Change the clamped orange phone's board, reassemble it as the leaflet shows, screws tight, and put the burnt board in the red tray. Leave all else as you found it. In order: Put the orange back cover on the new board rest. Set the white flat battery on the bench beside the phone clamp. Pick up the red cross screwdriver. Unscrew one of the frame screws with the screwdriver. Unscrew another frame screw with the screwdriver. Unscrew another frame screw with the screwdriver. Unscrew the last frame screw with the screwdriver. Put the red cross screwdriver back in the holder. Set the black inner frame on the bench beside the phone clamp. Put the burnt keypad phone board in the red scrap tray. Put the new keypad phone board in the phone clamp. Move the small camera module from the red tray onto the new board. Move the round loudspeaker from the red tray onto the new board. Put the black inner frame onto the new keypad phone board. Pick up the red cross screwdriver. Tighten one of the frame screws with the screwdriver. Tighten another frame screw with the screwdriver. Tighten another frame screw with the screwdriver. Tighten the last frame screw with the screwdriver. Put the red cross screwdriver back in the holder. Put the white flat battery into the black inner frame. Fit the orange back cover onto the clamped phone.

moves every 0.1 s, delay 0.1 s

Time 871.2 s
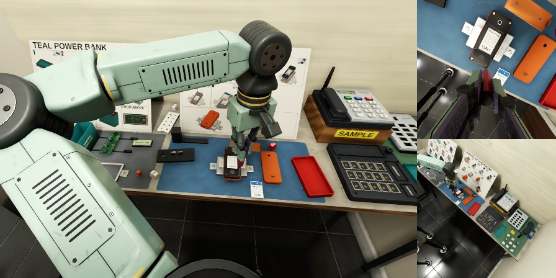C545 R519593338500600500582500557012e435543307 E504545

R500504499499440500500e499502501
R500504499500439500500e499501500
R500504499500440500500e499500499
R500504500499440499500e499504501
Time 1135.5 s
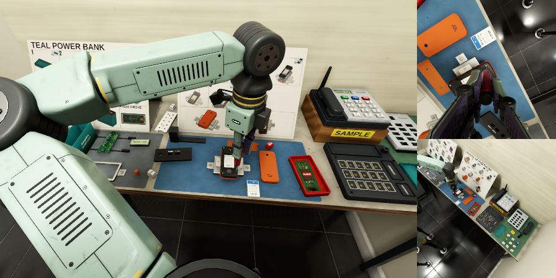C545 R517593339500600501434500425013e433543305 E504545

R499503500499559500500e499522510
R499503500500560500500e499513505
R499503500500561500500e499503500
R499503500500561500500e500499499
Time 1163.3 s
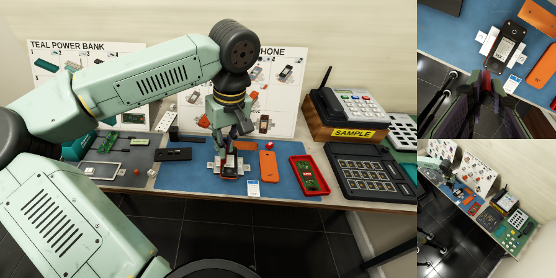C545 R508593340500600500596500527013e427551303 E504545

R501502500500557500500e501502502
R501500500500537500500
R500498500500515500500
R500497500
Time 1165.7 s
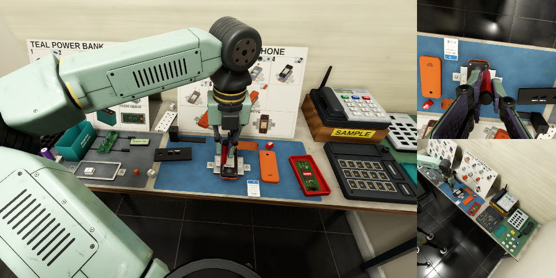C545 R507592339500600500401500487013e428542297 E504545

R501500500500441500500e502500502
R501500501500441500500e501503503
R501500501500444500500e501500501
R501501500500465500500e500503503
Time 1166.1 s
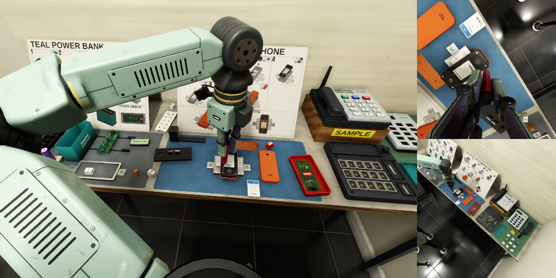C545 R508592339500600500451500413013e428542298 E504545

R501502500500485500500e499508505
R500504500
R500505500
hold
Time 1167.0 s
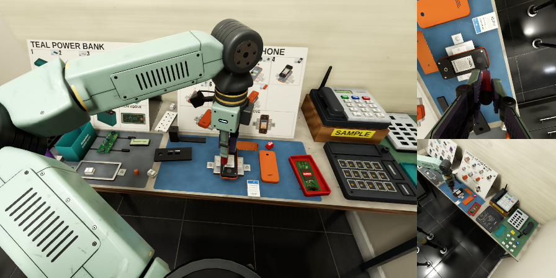C545 R508593339500600500463500407013e428544299 E504545

R499504499500560500500e498520509
R499504500499560500500e499512505
R499504500500560500500e499503500
R499504500500560500500e499499498
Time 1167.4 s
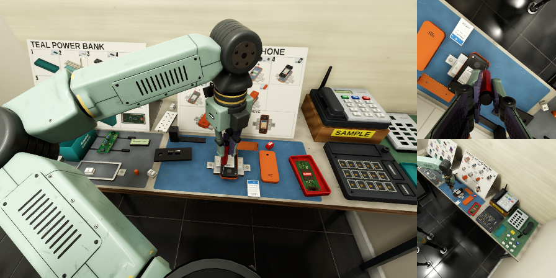C545 R508593339500600500410500457013e427551302 E504545

R498504500500562500500e498503499
R499504501500560500500e499501499
R499504501499560500500e500503501
R499504501500560500500e500502500
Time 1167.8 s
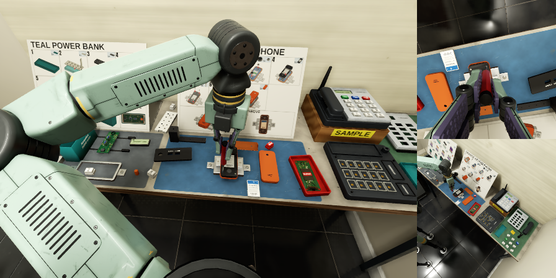C545 R507593339500600500413500549013e427551302 E504545

R499504501500561500500e500498498
R500504501500561500500e500502501
R500504501500561501500e500501501
R500504501500560501500e501502502
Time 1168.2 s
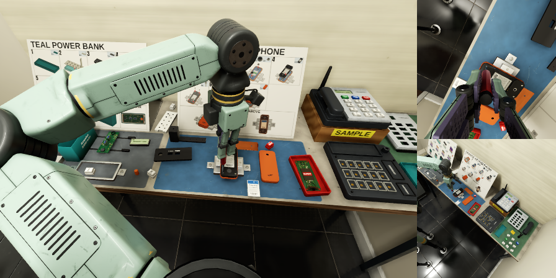C545 R507593340500600500481500598013e427551302 E504545

R500504501499560500500e500501501
R501504501499560500500e500500501
R501504501500560500500e502503503
R501504501500561501500e501500501
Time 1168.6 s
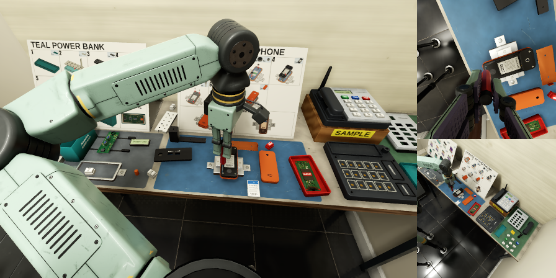C545 R507593340500600500552500585013e427551302 E504545

R501504501500561500500e501503502
R501504500500561500500e500502501
R501504500500560500500e500501501
R501504500500556501500e501500501
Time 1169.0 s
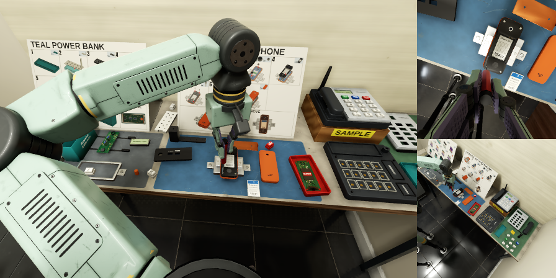C545 R508593340500600500600500506013e428551303 E504545

R501502500500538501500e501500501
R500500500
R500498500500503500500
R499498500500497500500
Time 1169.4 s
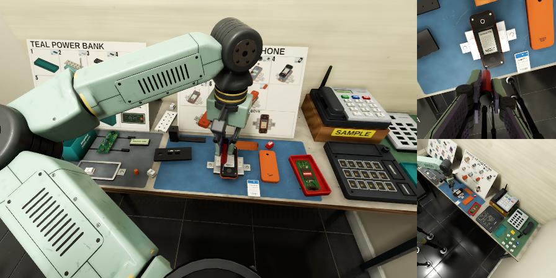C545 R508593340500600500593500464013e428551303 E504545

R499498500500477500500
R499499501500455500500e500483491
R499499500500443500500
R499500500500440499500e501482489
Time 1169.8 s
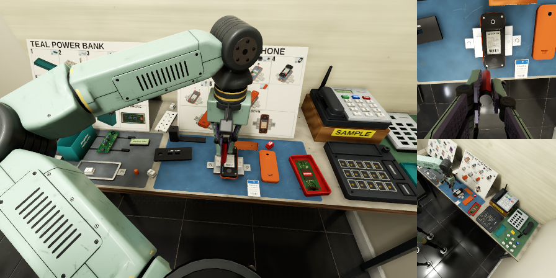C545 R508592340500600500600500494013e428547301 E504545

R499500500500441499500e499492493
R499500500500441500500e499498497
R498500499500441500500e500498497
R499500499500441500500e499500499
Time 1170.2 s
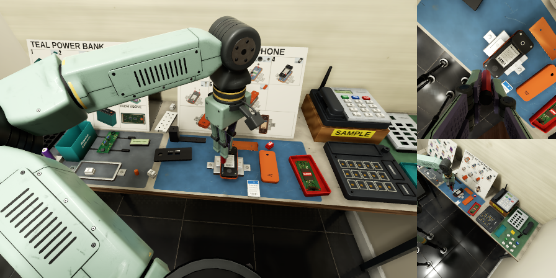C545 R507592340500600500561500579013e428542297 E504545

R499500499500441500500e499500499
R500501499500441500500e500498498
R500500499500441500500e499500499
R500500499500440500500e499503501
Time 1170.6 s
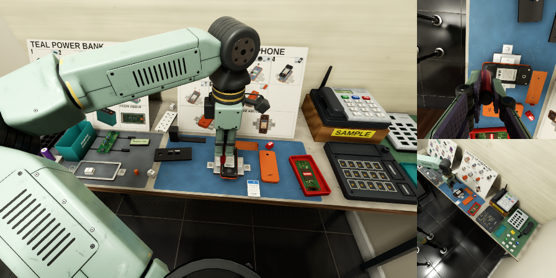C545 R507592340500600500480500598013e428542297 E504545

R500500499500441500500e499501500
R501500499500441500500e500500500
R501499499500441500500e500503502
R501500499500441500500e501497499
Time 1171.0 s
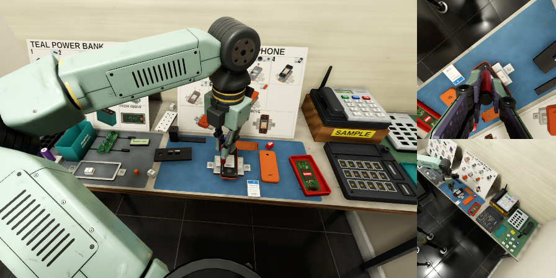C545 R507592339500600500419500558013e428542297 E504545

R501501499500441500500e500498499
R501500499500441500500e500501501
R502500500500440500500e500500501
R501500501500440500500e501500502
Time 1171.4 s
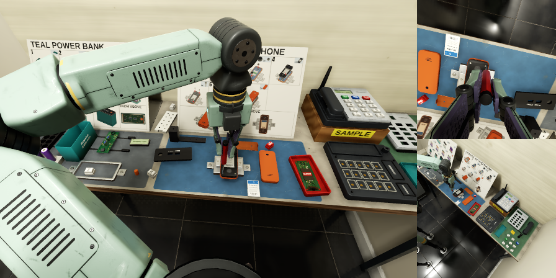C545 R507592339500600500406500467013e428542297 E504545

R501500500500441500500e501498500
R501500500500445500500e500504503
R501501501500464500500e500506504
R501502501500485500500
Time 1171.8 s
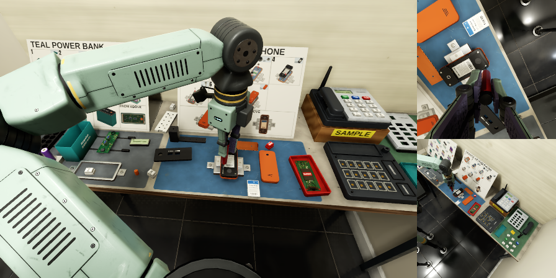C545 R508592339500600500451500413013e428542298 E504545

R500504500
R500504500
R500504500
hold
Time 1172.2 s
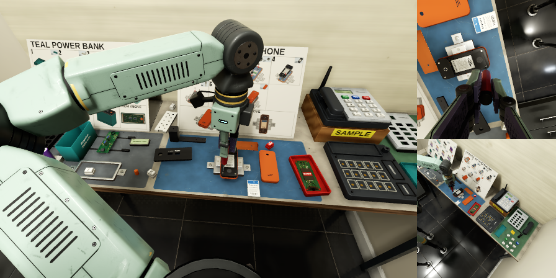C545 R508593339500600500463500407013e428543299 E504545

hold
R499503500500524500500
R499503499500548500500e496528512
R499503499499560500500e497526512
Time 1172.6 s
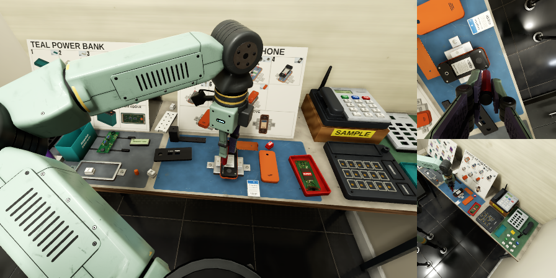C545 R508593339500600501436500423013e428548301 E504545

R499503500499561500500e498514506
R499503500499560500500e498504500
R499503500500560500500e498502499
R499503500499560500500e499500499
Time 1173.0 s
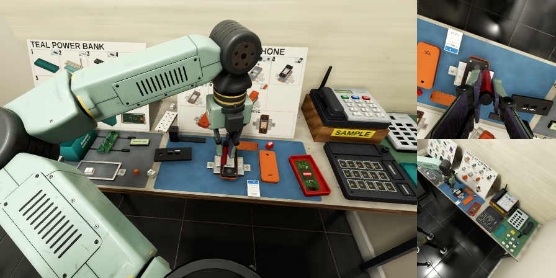C545 R507593339500600500401500487013e427551302 E504545

R499503500499561500500e498500498
R499503500499561500500e499504501
R499503500500560500500e499501499
R499503501499559500500e500498499
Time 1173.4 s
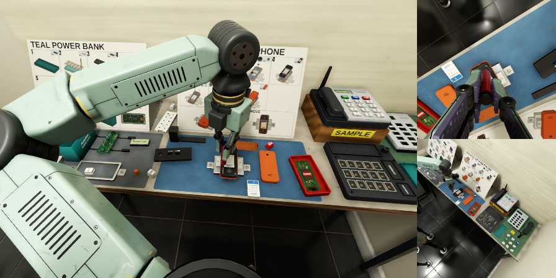C545 R507593340500600501426500567013e427551302 E504545

R499503501499560501500e500501501
R499503501500562501500e502499501
R500503501500561501500e500503502
R500503501500560501500e501500501
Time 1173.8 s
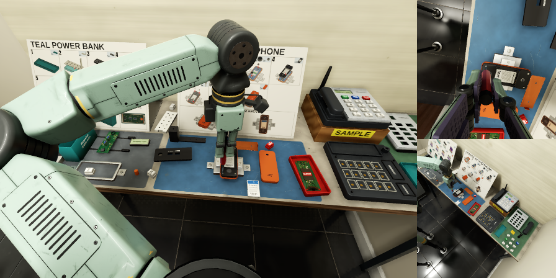C545 R507593340501600500512500599013e427551302 E504545

R500503501500561501500e501502502
R500503501500561500500e500502501
R500503501500560501500e501499501
R501503501500560501500e501502503
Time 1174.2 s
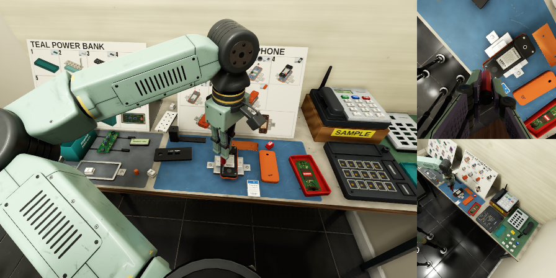C545 R507593340501600500583499556013e427551302 E504545

R501503500500561501500e501499501
R501503500500561501500e500502502
R501502500500557500500e500498499
R500500500500537500500
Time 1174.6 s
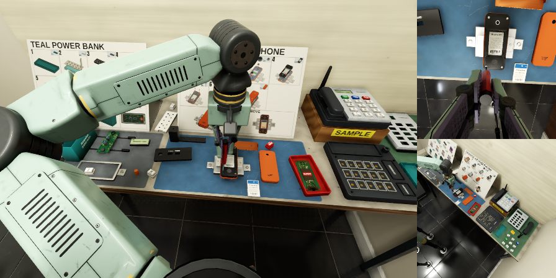C545 R508593340500600500599500484013e427552303 E504545

R500498500500514500500
R500497500
R500497500500497501500
R500498500500477500500e501485493
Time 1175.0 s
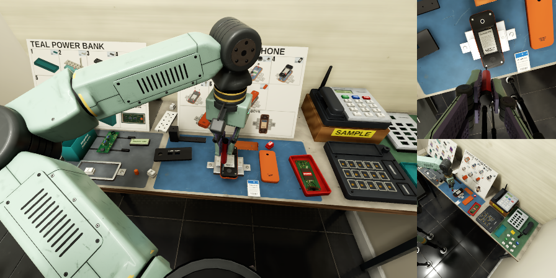C545 R508592340500600500593500464013e428551303 E504545

R499499500500455500500e500482490
R498500500500442500500
R499501501500440500500e500486491
R499500500500440500500e500490493
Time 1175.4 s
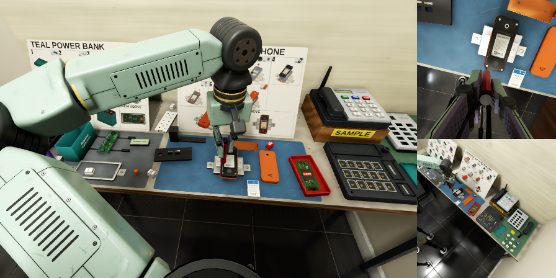C545 R507592340500600500593500537013e428543298 E504545

R499500500500442500500e499499498
R499500499500442500500e498502499
R499500499500442500500e499500498
R499500499500441500500e498502499
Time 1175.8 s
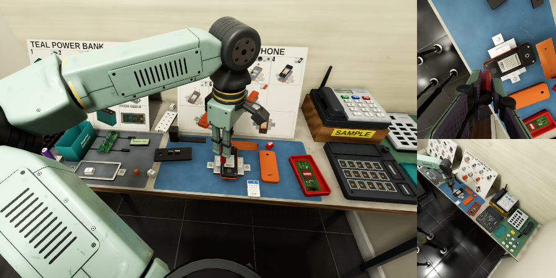C545 R507592340500600500534500594013e428542298 E504545

R499500499500440500500e499499498
R500500499500440500500e500497498
R500500499500441500500e499501500
R501500499500440500500e499503501
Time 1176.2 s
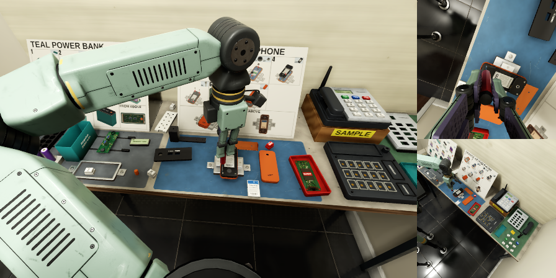C545 R507592340500600500450500586013e428542297 E504545

R501500499500442500500e500500500
R501500499500441500500e500502501
R501499499500440500500e500498499
R501500499500441500500e501497499
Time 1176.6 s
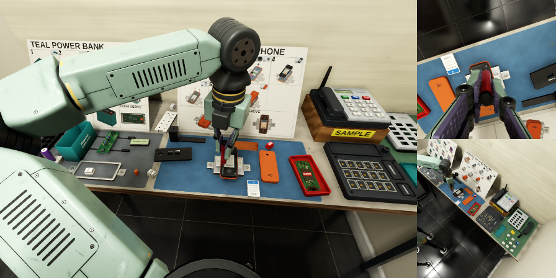C545 R507592339500600500405500531013e428543297 E504545

R501500500500440500500e501500501
R501500500500440500500e501503503
R501500500500440500500e501499501
R501500500500441500500e502496500
